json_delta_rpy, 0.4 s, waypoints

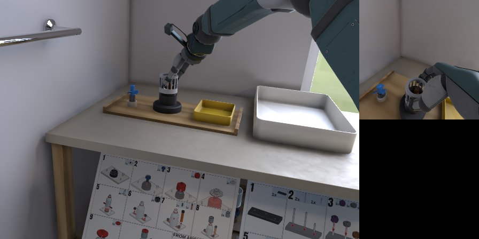R 741 -347 103, 46 23 -86, 44 -90 0, 47, tips 16 15 124, 21 77 125, 4 77 125. Base. Camera 137 364 334, 57 -74 -36, -77 -64 8

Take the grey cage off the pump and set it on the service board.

{"arm": {"position": {"x": -0.4, "y": -0.5, "z": 35.7}, "rotation": {"roll": 0.0, "pitch": 0.0, "yaw": -0.1}, "grip": 0.32, "thumb": {"thumb_x": 1.1, "thumb_y": 20.1, "thumb_z": -3.0}, "index": {"index_x": -0.2, "index_y": -13.3, "index_z": -2.1}, "middle": {"middle_x": 0.2, "middle_y": -8.2, "middle_z": -1.6}}}
